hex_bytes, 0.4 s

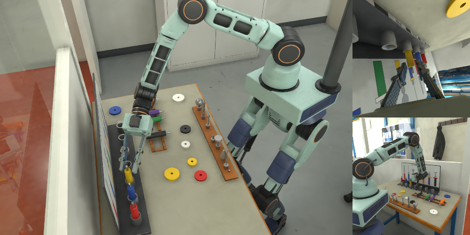R -196 848 701, -17 43 -89, 98 -1 -19, 31. Base. Camera 946, -3 67 74, 100 4 0

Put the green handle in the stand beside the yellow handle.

8538066247A288D6C3C72800800800
